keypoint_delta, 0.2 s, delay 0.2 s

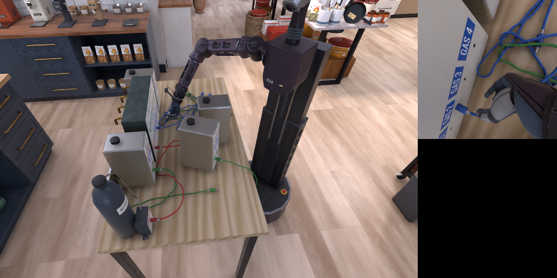R -254 887 1042, -38 32 -87, -10 92 38, 15, tips 13 20 105, 13 59 105, 5 37 62, -8 34 56, -18 32 50. Base. Camera 1830, 0 71 70, 100 0 0

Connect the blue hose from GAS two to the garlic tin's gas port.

R481477554567548499552532503t500499500i500500500m500500500r500500499l500500500 B500500500
